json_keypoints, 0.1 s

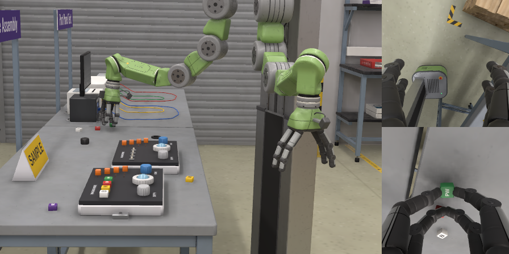R 444 -515 31, 14 1 -99, -7 100 0, 14, tips 18 -12 144, 18 19 145, -18 4 145, -18 -4 145. L 213 615 128, 0 0 -100, 100 -5 0, 126, tips 18 74 147, 18 -74 147, -18 -74 147, -18 74 147. Base. Camera 1051 1829 518, -38 -90 -20, -92 39 2
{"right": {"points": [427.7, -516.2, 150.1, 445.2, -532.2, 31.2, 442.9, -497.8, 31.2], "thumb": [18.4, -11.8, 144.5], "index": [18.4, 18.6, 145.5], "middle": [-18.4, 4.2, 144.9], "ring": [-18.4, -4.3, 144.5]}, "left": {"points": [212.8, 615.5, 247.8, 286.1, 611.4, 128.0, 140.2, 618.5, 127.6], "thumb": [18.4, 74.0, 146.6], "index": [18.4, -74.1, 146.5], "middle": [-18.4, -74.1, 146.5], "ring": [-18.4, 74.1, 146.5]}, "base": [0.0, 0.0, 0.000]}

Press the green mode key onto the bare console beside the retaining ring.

{"right": {"points": [430.1, -496.4, 178.4, 447.7, -503.9, 59.5, 444.9, -484.1, 59.6], "thumb": [18.4, 26.9, 115.8], "index": [18.4, -36.5, 98.9], "middle": [-18.4, -44.8, 92.9], "ring": [-18.4, 44.7, 93.5]}, "left": {"points": [212.8, 615.4, 247.9, 286.1, 611.2, 128.1, 140.1, 618.3, 127.7]}, "base": [-0.1, 0.0, 0.000]}
